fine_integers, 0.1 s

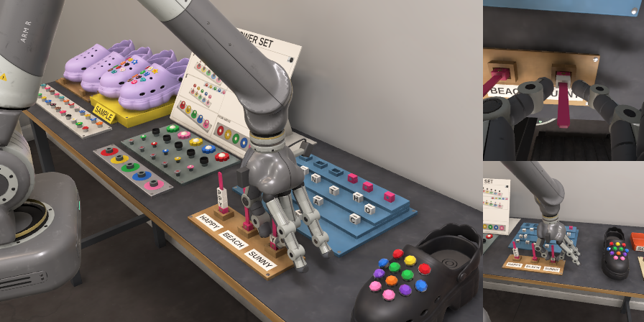R 504 -30 46, 0 0 -100, 40 -92 0, 22, tips 0 -24 176, 30 109 170, 0 21 179, -30 112 167. Base. Camera 277 -920 666, 18 87 -45, 97 -23 -7
50418,-3020,4553,30724,6343,-35,2171,0,-2443,17600,3034,10912,16951,0,2058,17856,-3034,11159,16728,0,0,0

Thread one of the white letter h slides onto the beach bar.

50424,-3015,4644,30724,6342,-35,2238,0,-2394,17594,3034,12012,16151,0,2202,17849,-3034,12159,15928,-4,0,3
